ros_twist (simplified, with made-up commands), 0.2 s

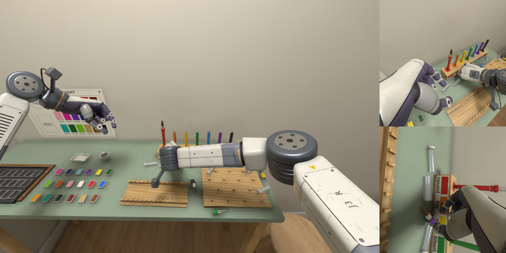R 662 58 43, 47 -46 -76, 70 72 0, 12, tips 15 28 124, 16 66 126, 6 44 75, -10 40 66, -22 39 59. L 585 280 262, -26 -57 -78, -95 31 8, 13, tips 15 -27 124, 15 -66 126, 6 -43 74, -10 -40 66, -21 -39 60. Base. Camera 139 1 557, 84 1 -55, 1 -100 0

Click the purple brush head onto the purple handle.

right_twist: {linear: {x: 0.000, y: 0.001, z: -0.015}, angular: {x: 0.00, y: 0.00, z: 0.00}}
right_gripper: {position: 0.012}
right_thumb: {thumb_x: 0.000, thumb_y: 0.000, thumb_z: 0.000}
right_index: {index_x: 0.000, index_y: 0.000, index_z: 0.000}
right_middle: {middle_x: 0.000, middle_y: 0.000, middle_z: 0.000}
right_ring: {ring_x: 0.000, ring_y: 0.000, ring_z: 0.000}
right_little: {little_x: 0.000, little_y: 0.000, little_z: 0.000}
left_twist: {linear: {x: 0.000, y: 0.000, z: 0.000}, angular: {x: 0.00, y: 0.00, z: 0.00}}
left_gripper: {position: 0.013}
left_thumb: {thumb_x: 0.000, thumb_y: 0.000, thumb_z: 0.000}
left_index: {index_x: 0.000, index_y: 0.000, index_z: 0.000}
left_middle: {middle_x: 0.000, middle_y: 0.000, middle_z: 0.000}
left_ring: {ring_x: 0.000, ring_y: 0.000, ring_z: 0.000}
left_little: {little_x: 0.000, little_y: 0.000, little_z: 0.000}
cmd_vel: {linear: {x: 0.000, y: 0.000}, angular: {z: 0.00}}
